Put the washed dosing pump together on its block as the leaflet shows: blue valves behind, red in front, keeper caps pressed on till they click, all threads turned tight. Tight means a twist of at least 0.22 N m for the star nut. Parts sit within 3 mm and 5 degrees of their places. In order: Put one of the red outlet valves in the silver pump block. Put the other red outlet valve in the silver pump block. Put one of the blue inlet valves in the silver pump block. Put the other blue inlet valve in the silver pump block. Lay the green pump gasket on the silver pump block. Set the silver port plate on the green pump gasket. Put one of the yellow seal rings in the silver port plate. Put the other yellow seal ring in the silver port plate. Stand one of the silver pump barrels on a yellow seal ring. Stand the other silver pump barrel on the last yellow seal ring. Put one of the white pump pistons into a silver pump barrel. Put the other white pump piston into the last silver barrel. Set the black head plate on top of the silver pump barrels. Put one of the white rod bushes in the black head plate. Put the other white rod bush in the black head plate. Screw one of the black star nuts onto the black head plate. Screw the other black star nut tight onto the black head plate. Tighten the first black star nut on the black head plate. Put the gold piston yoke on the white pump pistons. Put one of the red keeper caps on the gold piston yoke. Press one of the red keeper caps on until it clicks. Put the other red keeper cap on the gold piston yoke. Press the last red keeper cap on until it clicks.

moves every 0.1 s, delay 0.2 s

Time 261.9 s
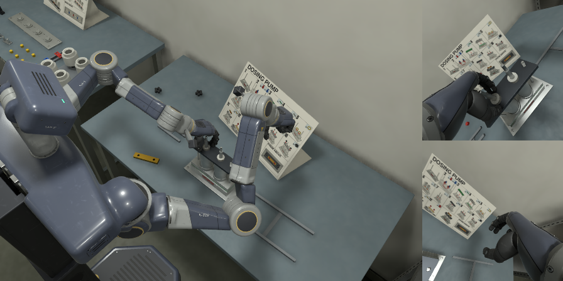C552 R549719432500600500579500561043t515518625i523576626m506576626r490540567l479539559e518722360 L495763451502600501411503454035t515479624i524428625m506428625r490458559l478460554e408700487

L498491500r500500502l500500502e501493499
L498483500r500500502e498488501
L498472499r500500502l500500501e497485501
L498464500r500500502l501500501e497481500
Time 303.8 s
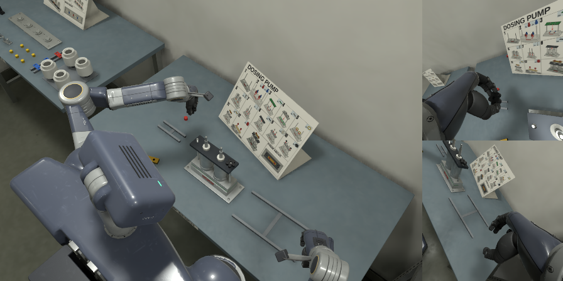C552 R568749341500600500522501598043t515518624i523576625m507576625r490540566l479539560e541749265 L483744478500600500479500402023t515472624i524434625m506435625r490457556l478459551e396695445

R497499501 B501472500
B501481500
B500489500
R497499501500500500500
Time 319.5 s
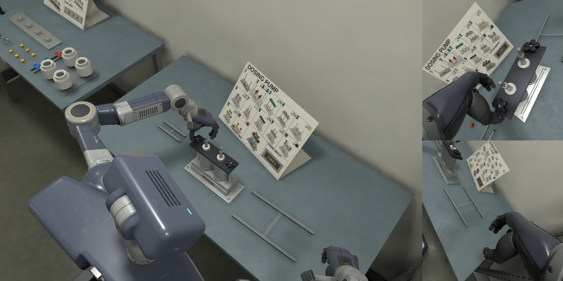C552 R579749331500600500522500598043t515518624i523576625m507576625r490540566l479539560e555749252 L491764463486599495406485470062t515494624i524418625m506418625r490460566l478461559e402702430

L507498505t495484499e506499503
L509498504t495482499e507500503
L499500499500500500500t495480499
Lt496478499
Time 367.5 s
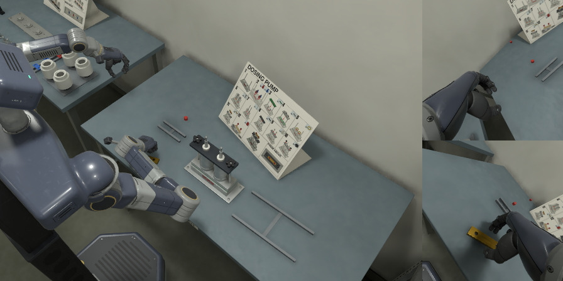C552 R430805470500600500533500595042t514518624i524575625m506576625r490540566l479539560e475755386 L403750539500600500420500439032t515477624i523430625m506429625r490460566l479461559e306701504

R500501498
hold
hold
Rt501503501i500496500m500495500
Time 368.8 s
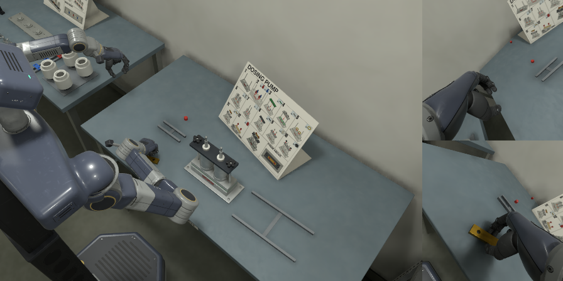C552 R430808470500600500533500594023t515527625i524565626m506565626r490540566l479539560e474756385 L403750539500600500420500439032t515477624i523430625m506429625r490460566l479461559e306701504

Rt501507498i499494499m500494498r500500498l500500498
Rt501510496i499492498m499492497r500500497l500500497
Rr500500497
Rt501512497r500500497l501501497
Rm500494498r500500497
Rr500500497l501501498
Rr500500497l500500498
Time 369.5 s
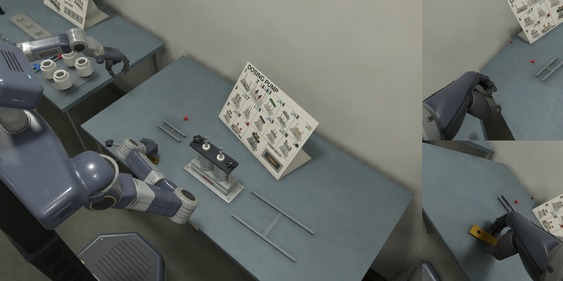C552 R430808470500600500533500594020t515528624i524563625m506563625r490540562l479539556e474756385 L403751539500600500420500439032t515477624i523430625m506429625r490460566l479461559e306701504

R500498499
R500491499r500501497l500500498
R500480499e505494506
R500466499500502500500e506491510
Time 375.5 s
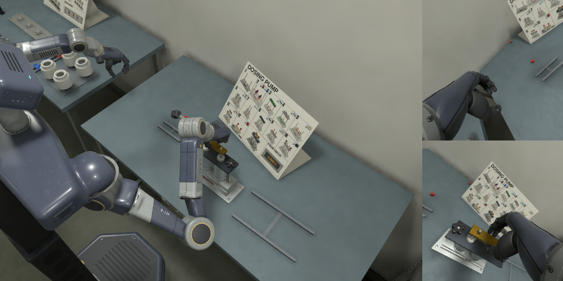C552 R502751445500600503567498575024t515526624i524565625m506565625r490543556l478542551e487740356 L403750539500600500420500439032t515477624i523430625m506429625r490460566l479461559e306701504

Rr500498507l501498505
Rl501499503
Rr500500504l501498503
R499495499r500500502l501498503
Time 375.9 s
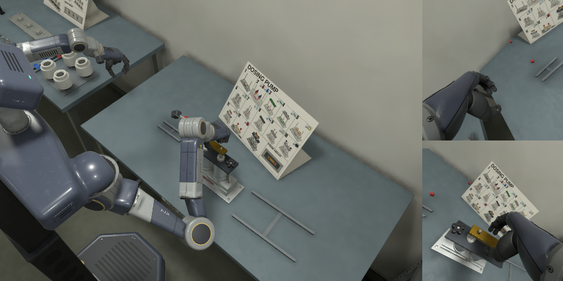C552 R502751445500600503567498575036t514522624i524572625m506572625r490542560l478541554e487740356 L403750539500600500420500439032t515477624i523430625m506429625r490460566l479461559e306701504

R499487499r500500502
R499478500l500500502e510484506
R498470502500499500500r500499501e514478510
R495472508r500499501e513479516
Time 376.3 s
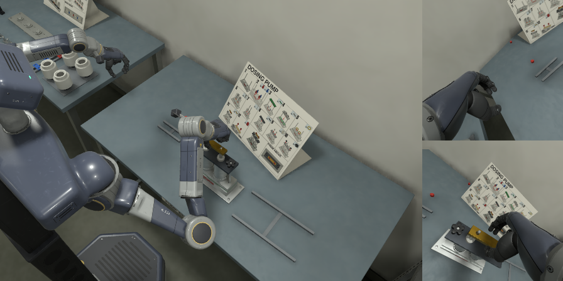C552 R502750445500600503567498575036t514521624i524572625m506572625r490541564l479538557e488739357 L403750539500600500420500439032t515477624i523430625m506429625r490460566l479461559e306701504

R492482516500498500500l500501501e510484521
R489497526e506491525
R486511534500498500500e503498529
R484520539500498499500
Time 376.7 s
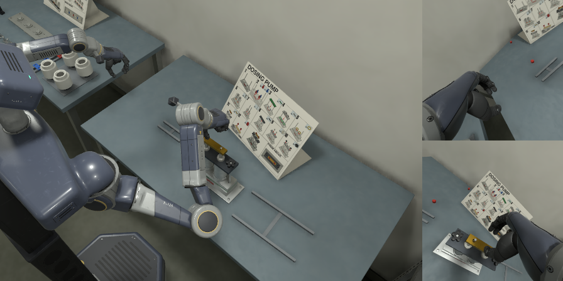C552 R500739449500600503565498576036t514521624i524572625m506572625r490540566l479539559e493731363 L403750539500600500420500439032t515477624i523430625m506429625r490460566l479461559e306701504

R484525540500498499500
R483527540500498500500
R483528540500498500500
R483527540500498500500e492503531
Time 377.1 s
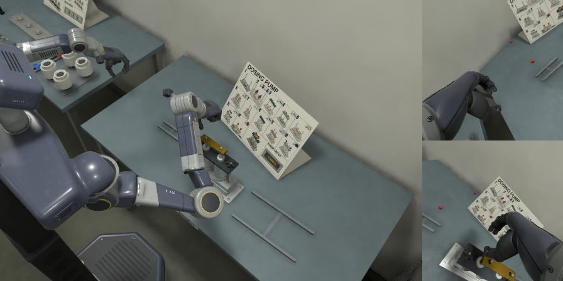C552 R494746466500600502563498578036t514521624i524572625m506572625r490540566l479539560e494731376 L403750539500600500420500439032t515477624i523430625m506429625r490460566l479461559e306701504

R483527540500498500500e491502531
R484527540e489503532
R483528540501498499500e486505532
R484527540501498499500e484503532
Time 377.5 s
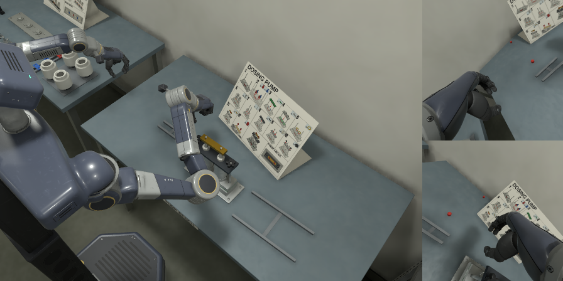C552 R487758484500600501561499580036t514521624i524572625m506572625r490540566l479539560e490733390 L403750539500600500420500439032t515477624i523430625m506429625r490460566l479461559e305701504

R484528539500498500500e483501533
R484528539500498500500e480500534
R484527540501498500500e477499534
R485529538501498500500e475499533
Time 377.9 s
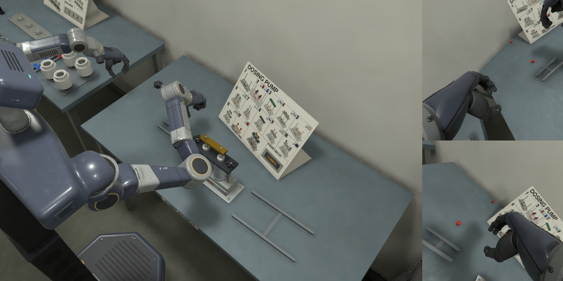C552 R480771502500600500558500581036t514521624i524572625m506572625r490540566l479539560e484734405 L403750539500600500420500439032t515477624i523430625m506429625r490460566l479461559e305701504

R486533535e472500531
R489535529501499500500
R492536520501498499500
R496532510501498499500
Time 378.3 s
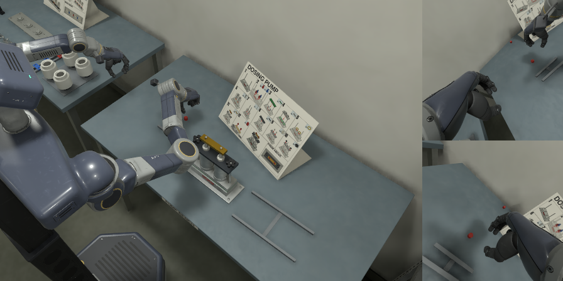C552 R473784519500600499556500583036t514521624i524572625m506572625r490540566l479539560e473733419 L403751539500600500420500439032t515477624i523430625m506429625r490460566l479461559e305701504

R499523503501499500500
R501513500
hold
R500500498
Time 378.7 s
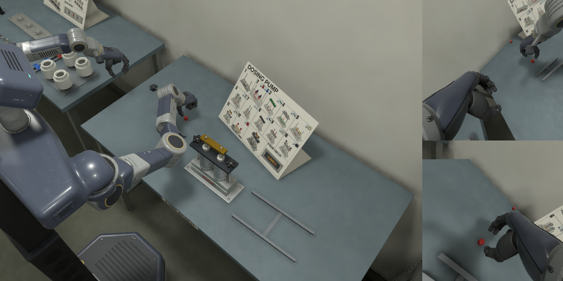C552 R471797526501600500554500584036t514521624i524572625m506572625r490540566l479539560e465735425 L403750539500600500420500439032t515477624i523430625m506429625r490460566l479461559e305701504

hold
hold
hold
hold
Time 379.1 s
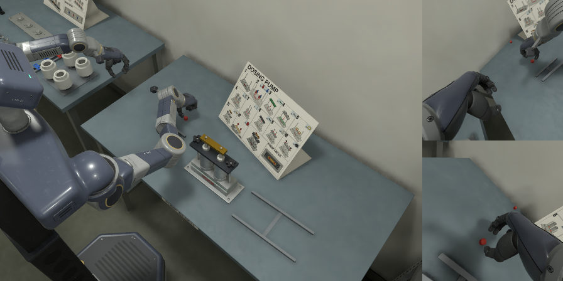C552 R471799526500600500554500584036t514521624i524572625m506572625r490540566l479539560e464736425 L403750539500600500420500439032t515477624i523430625m506429625r490460566l479461559e305701504

hold
hold
R501499498
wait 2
Rt501501500i500499500m500499500
R500503498t501503500m500498500
R500509498t501508499i500497500m500496499r500501498l500500498
R499515497t500502500i500499500m500499500r500501500l501500500
R499517498t500499500r500500501
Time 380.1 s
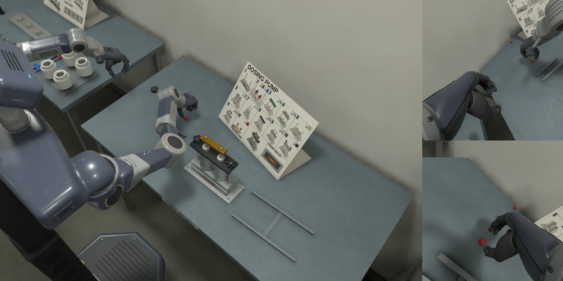C552 R471799526500600500554500584035t515522624i524572625m506572625r490540566l479539560e464736425 L403750539500600500420500439032t515477624i523430625m506429625r490460566l479461559e305701504

R499515498l500500501
R500511498
R500505498
hold
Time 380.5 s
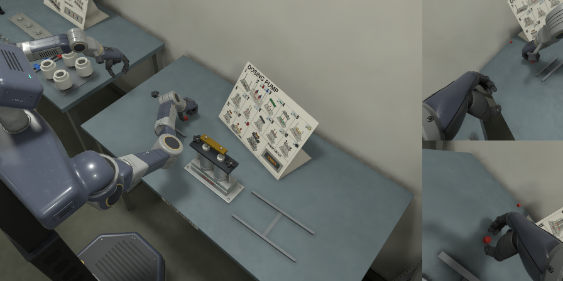C552 R471806526500600500554500584031t515524624i524570625m506570625r490540566l479539560e461738426 L403750539500600500420500439032t515477624i523430625m506429625r490460566l479461559e305701504

hold
Rt500504500i500496500m500496500
Ri500495500m500495500
Rt500504500i500495500m500495500
Rt500504500i500495500m500495500
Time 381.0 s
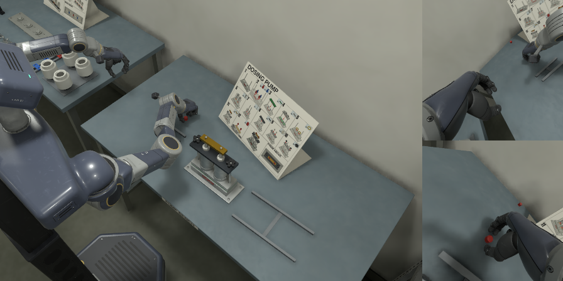C552 R471808526500600500554500584030t515524624i524570625m506570625r490540566l478539560e460738426 L403750539500600500420500439032t515477624i523430625m506429625r490460566l479461559e305701504

Ri500495500m500495500
Rt500504500i500495500m500495500
Rt500504500i500495500m500495500
Ri500495500m500495500
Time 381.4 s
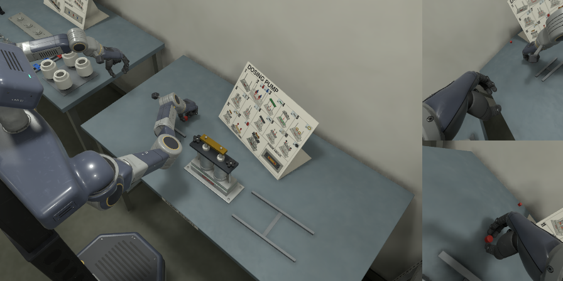C552 R471808526500600500554500584018t515530624i524563625m506563625r490540566l478539560e460738426 L403750539500600500420500439032t515477624i523430625m506429625r490460566l479461559e305701504

Rt500499500i500499500m500495500
hold
Rt500507499i499496499m500498499r500500499
Rt501514497i499493498m500497498r500500497l501500497
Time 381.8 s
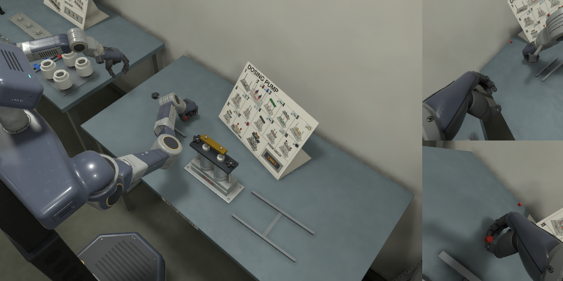C552 R471808526500600500554500584013t515531625i524559626m506557626r490540566l478539560e460738426 L403750539500600500420500439032t515477624i523430625m506429625r490460566l479461559e305701504

Rt500511497i499495498m500498498
Rt501510497i499495498m499497498r500500497
Rt501510497i499494498m499496498r500500497l501500498
Rr500500497l500500498
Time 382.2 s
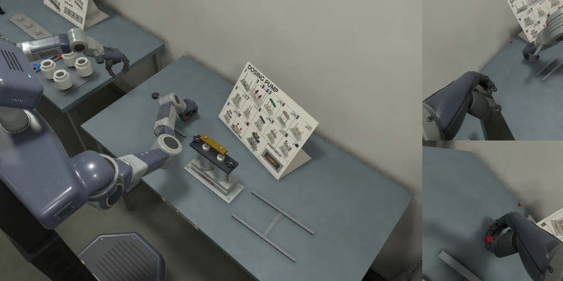C552 R471808526500600500554500584010t515532625i524559626m507557626r490540564l479539557e460738426 L403750539500600500420500439032t515477624i523430625m506429625r490460566l479461559e305701504

Ri498493498r500500497l500500498
R500498498t502511497r500500497l500500498
R500491498m500496498l500501498
R501483496r500501498l500501498
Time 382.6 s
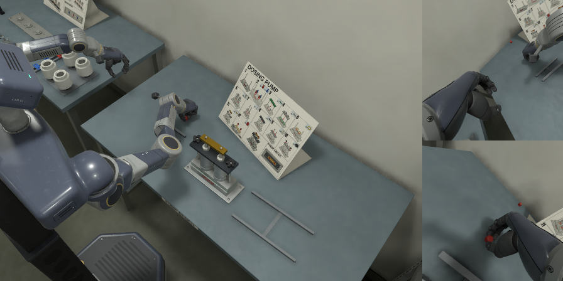C552 R471808526500600500554500584010t515533624i524559626m506557625r490540560l479539555e460738426 L403750539500600500420500439032t515477624i523430625m506429625r490460566l479461559e305701504

R503472489500501501500i499492497l500501498e519495490
R506465480500502501500t501512496r499501498e527495482
R510462470500502500500m500495498r499501499l500501499e531498474
R512463463500502500500t502514496i498491497l500501499
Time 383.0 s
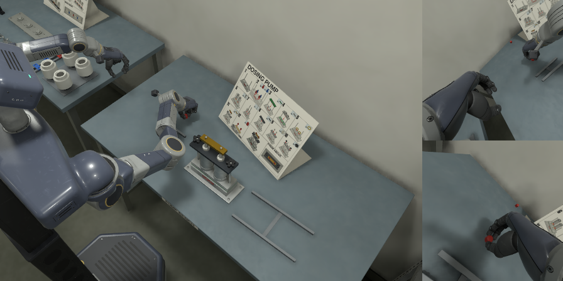C552 R471801524500600500555500584010t515533624i524559626m506556625r491541558l479540552e465737423 L403751539500600500420500439032t515477624i523430625m506429625r490460566l479461559e305701504

R513464460499502500500r500502499
R513465460499502501500
R513465460499502501500
R513465460499502500500e519495472
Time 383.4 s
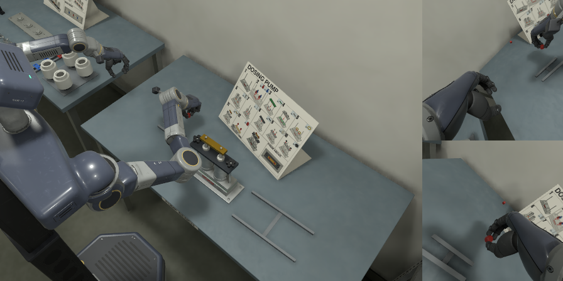C552 R476785510500600501557499582009t515533624i524559626m506556625r490542556l478542551e478738410 L403750539500600500420500439032t515477624i523430625m506429625r490460566l479461559e305701504

R513465460499502500500e518492473
R513465460499502501500e515493473
R513465460500502501500e513493474
R513464460500503500500e512492474
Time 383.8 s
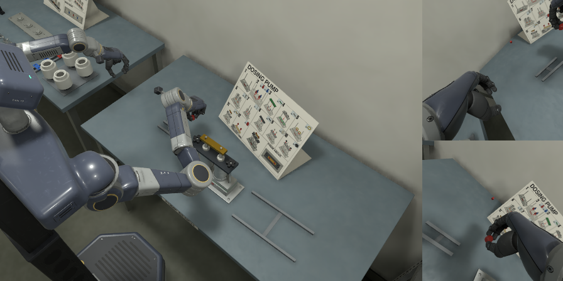C552 R482770493500600500560499580009t515533624i524559626m506556625r490543556l478542551e486736397 L403750539500600500420500439032t515477624i523430625m506429625r490460566l479461559e305701504

R513464460499503500500e511491476
R513465460499502501500e510489476
R513465460499502501500
R513465460
